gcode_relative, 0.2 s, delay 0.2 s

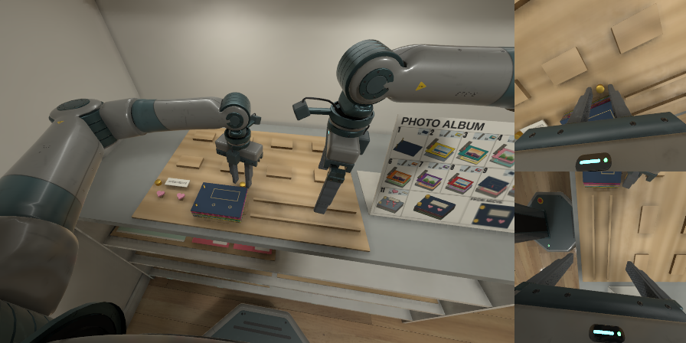R 447 -102 167, 1 0 -100, 99 -14 1, 128. L 534 124 36, 0 0 -100, -29 -96 0, 39. Base. Head 9 47. Camera 134 12 530, 67 10 -73, 15 -99 0

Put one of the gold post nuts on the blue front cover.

T2 G91 G1 X-0.4 Y0.0 Z-0.6
